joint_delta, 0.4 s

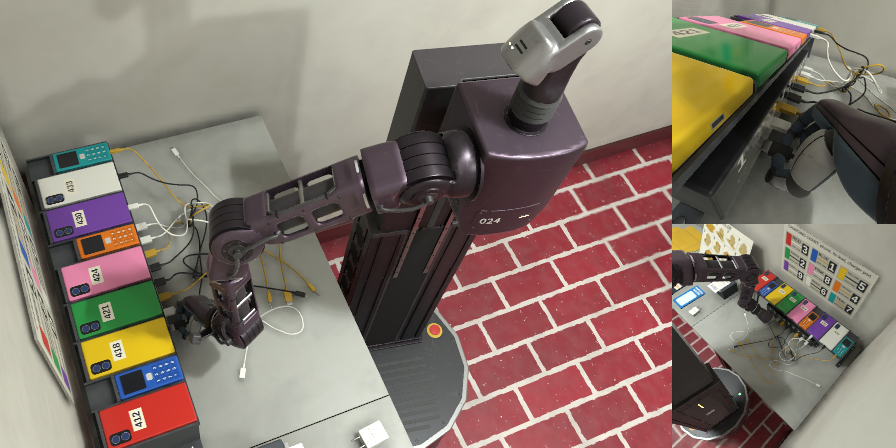R joints -8 70 -68 78 45 -63 -142, 31 -552 20, 4 -50 -87, -99 -15 4, 6, tips 16 25 91, 15 49 92, 5 38 53, -9 36 47, -18 35 42. Torso joints 841. Base. Camera 669 -552 1450, -49 22 -84, 22 97 12

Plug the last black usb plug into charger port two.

R504499504477518509480494t501511495i502489494m500500500r500500500l500500500 B500500500
